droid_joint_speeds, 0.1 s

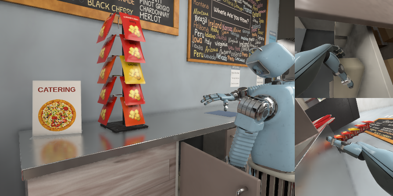R joints 75 102 -76 126 -8 21 77, 457 -134 1169, 47 22 -85, 19 92 34, 88, tips 107 87 73, 26 183 112, 6 201 111, -15 184 111, -38 172 84. L joints 17 -2 -49 52 -73 -26 44, 485 -69 641, 55 45 -71, -63 78 0, 108, tips 16 -23 127, 25 -155 127, 7 -156 127, -11 -156 122, -27 -155 104. Torso joints 443. Camera -322 998 1361, 81 -58 -9, -58 -81 1

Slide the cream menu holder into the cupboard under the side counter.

[-0.53, -0.10, 0.51, -0.07, -0.22, 0.01, 0.19, 0.19, 0.000, 0.000, 0.000, 0.000, 0.000, 0.000, 0.000, 0.000, 0.000, 0.000, 0.000, 0.000, 0.000, 0.000, 0.000, 0.02, -0.07, 0.06, -0.21, -0.23, 0.07, 0.23, 0.00, 0.000, 0.000, 0.000, 0.000, 0.000, 0.000, 0.000, 0.000, 0.000, 0.000, 0.000, 0.000, 0.000, 0.000, 0.000, 0.106]
